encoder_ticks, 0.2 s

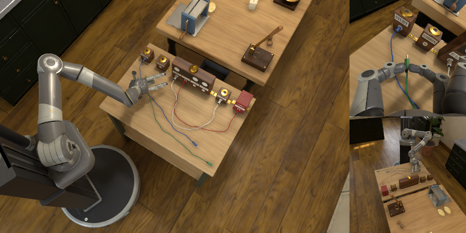R joints -68 79 -64 124 124 88 -67, 642 217 62, 63 48 -62, 73 -64 24, 5, tips 0 -17 158, 30 125 157, 0 11 160, -30 126 155. Torso joints 736. Camera 310 -525 1466, 22 29 -93, 80 -59 0
1271,2945,1323,3458,3461,3054,1282,5,0,-17,158,30,125,157,0,11,160,-30,126,155,736

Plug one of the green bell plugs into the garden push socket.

1243,2946,1336,3414,3585,2860,1420,0,0,0,147,30,126,155,0,-15,142,-30,126,155,736
